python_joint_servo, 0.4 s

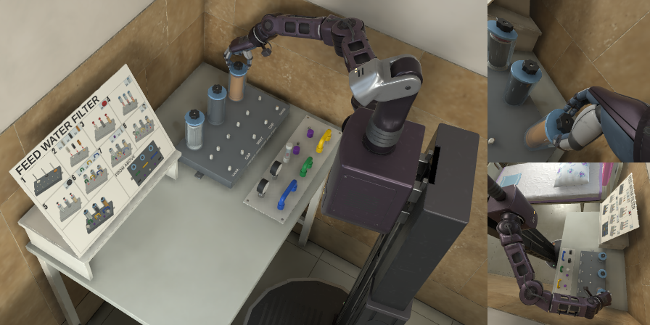R joints 61 71 -83 58 118 -36 -39, 503 -509 172, 0 0 -100, 99 15 0, 41, tips 13 11 105, 20 64 105, 5 64 105, -8 34 55, -18 33 49. Torso joints 783. Base. Camera 128 798 1475, 14 -58 -80, -94 -32 7
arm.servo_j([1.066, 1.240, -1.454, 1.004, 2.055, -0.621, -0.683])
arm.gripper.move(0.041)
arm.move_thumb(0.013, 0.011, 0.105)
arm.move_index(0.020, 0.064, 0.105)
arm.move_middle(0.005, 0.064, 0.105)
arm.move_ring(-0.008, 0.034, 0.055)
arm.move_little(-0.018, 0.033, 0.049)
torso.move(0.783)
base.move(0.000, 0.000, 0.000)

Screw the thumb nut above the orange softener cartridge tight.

arm.gripper.move(0.030)
arm.move_thumb(0.013, 0.017, 0.105)
arm.move_index(0.020, 0.059, 0.105)
arm.move_middle(0.005, 0.058, 0.105)
arm.move_little(-0.018, 0.033, 0.050)
